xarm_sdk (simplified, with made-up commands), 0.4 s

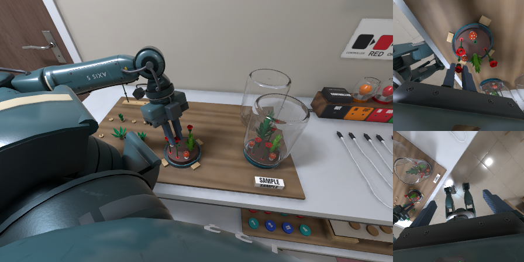R 408 -85 1274, 0 0 -100, 0 -100 0, 110. L 270 343 945, 2 -27 -96, 100 4 1, 16. Base. Head 47 44. Camera 86 60 1296, 49 52 -70, 73 -69 0
right.set_servo_cartesian([407.9, -84.9, 1273.5, -180.0, 0.0, 0.0])
right.set_gripper_position(850)
left.set_servo_cartesian([269.9, 343.3, 945.0, 179.6, 15.4, 92.3])
left.set_gripper_position(126)
base.move(0.0, 0.0, 0.0)
head.move(46.8, 44.1)

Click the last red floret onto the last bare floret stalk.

right.set_servo_cartesian([407.9, -84.8, 1273.5, -180.0, 0.0, 0.0])
left.set_servo_cartesian([269.7, 345.0, 935.7, 179.7, 15.4, 92.3])
left.set_gripper_position(97)
base.move(-0.1, 0.0, 0.0)
